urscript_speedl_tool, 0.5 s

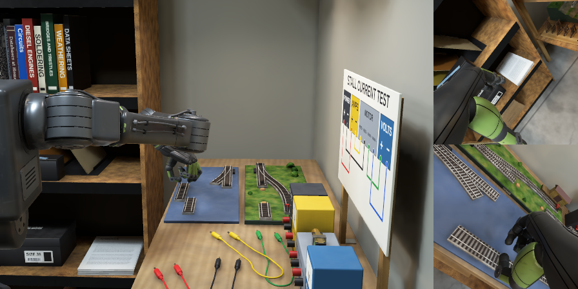R -100 467 1421, 0 100 -2, 100 0 1, 7, tips 18 32 106, 18 63 108, 7 44 74, -10 40 66, -22 39 59. L -564 400 1320, -1 100 -1, -42 -1 -91, 96, tips 15 12 123, 21 -106 124, 4 -106 125, -12 -107 122, -28 -104 102. Base. Camera 509, 0 24 97, 100 0 0

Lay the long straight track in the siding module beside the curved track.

speedl(in_tool([0.009, -0.013, 0.011, 0.00, 0.02, 0.08]), a=5) # right
rq_move(236) # right
set_thumb([0.000, 0.000, 0.000]) # right
set_index([0.000, 0.000, 0.000]) # right
set_middle([0.000, 0.000, 0.000]) # right
set_ring([0.000, 0.000, 0.000]) # right
set_little([0.000, 0.000, 0.000]) # right
speedl(in_tool([0.000, 0.001, 0.000, 0.00, 0.00, 0.00]), a=5) # left
rq_move(0) # left
set_thumb([0.000, 0.000, 0.000]) # left
set_index([0.000, 0.000, 0.000]) # left
set_middle([0.000, 0.000, 0.000]) # left
set_ring([0.000, 0.000, 0.000]) # left
set_little([0.000, 0.000, 0.000]) # left
set_base([0.000, 0.000, 0.000])
